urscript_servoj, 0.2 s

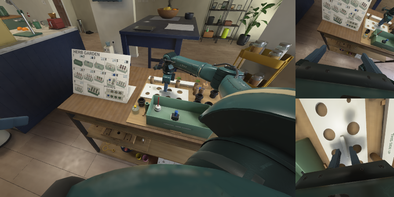R joints 62 58 -64 64 -104 86 -36, 511 -490 65, 0 -1 -100, 63 -78 0, 28. L joints 119 68 -102 131 -87 52 -158, 429 149 319, 50 -51 -70, -71 -71 1, 110. Torso joints 380. Base. Head -35 44. Camera 97 -47 532, 59 -42 -69, -58 -82 0
servoj([1.0865, 1.0152, -1.1104, 1.1105, -1.8160, 1.4983, -0.6318]) # right
rq_move(190) # right
servoj([2.0714, 1.1893, -1.7742, 2.2817, -1.5250, 0.8999, -2.7550]) # left
rq_move(0) # left
set_torso([0.380])
set_base([0.000, 0.000, 0.0000])
set_head([-0.6129, 0.7598])

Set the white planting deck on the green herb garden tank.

servoj([1.0608, 1.0051, -1.1141, 1.0906, -1.8150, 1.4625, -0.6455]) # right
set_base([0.000, 0.000, -0.0003])
